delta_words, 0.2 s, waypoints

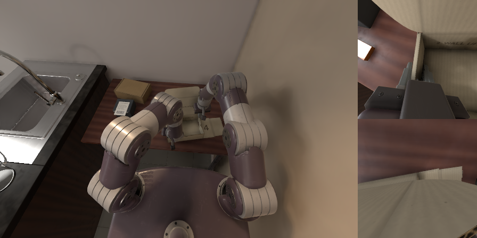R 137 758 523, -1 99 11, 99 0 13, 0. L -81 809 443, -30 79 54, 95 30 10, 28. Base. Head 3 57. Camera 1622, 0 84 55, 100 0 0

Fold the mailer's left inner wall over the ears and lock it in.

R down 12 near 3 tipnear 1 L left 6 down 12 away 1 tipaway 1 ccw 1 tipleft 8 close 28 B500500500
